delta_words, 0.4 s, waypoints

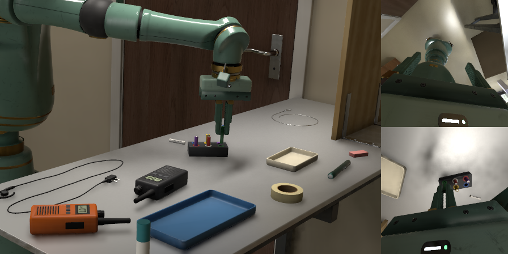R 94 408 1394, 0 100 0, -99 0 -11, 7. L -192 181 1836, 0 100 0, 10 0 -100, 110. Camera 473, 1 28 96, 100 -5 0

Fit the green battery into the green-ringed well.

R down 3 away 3 tipaway 0 close 2 L right 0
